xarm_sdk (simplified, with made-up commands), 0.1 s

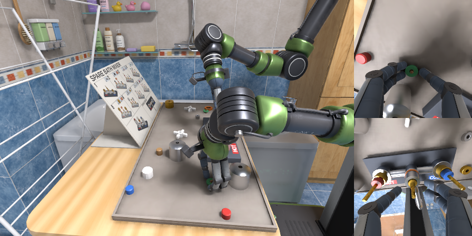R 493 -5 135, -22 -3 -98, 0 -100 4, 46, tips 0 -32 146, 12 31 147, -12 31 147. L 531 233 28, 1 0 -100, 47 -88 1, 26, tips 0 22 145, 12 -21 147, -12 -22 146. Base. Camera 567 650 406, 11 -90 -43, -99 -11 -3
right.set_servo_cartesian([492.6, -5.4, 135.1, 177.9, 12.4, -0.6])
right.set_gripper_position(313)
right.move_thumb(0.0, -32.3, 145.8)
right.move_index(11.5, 31.0, 146.6)
right.move_middle(-11.5, 31.4, 146.6)
left.set_servo_cartesian([530.7, 233.1, 28.4, 179.6, -0.3, 27.9])
left.set_gripper_position(175)
left.move_thumb(0.0, 21.6, 145.4)
left.move_index(11.5, -20.8, 146.7)
left.move_middle(-11.5, -22.1, 146.4)
base.move(0.0, 0.0, 0.0)

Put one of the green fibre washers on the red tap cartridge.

right.set_servo_cartesian([493.6, -16.5, 173.4, 181.0, -4.3, 13.1])
right.set_gripper_position(331)
right.move_thumb(0.0, -33.5, 145.7)
right.move_index(11.5, 32.2, 146.5)
right.move_middle(-11.5, 32.9, 146.5)
left.set_servo_cartesian([530.5, 233.2, 27.7, 179.6, -0.3, 27.9])
left.set_gripper_position(117)
left.move_thumb(0.0, 16.6, 145.4)
left.move_index(11.5, -15.8, 146.7)
left.move_middle(-11.5, -18.1, 146.3)
base.move(0.0, -0.2, 0.0)
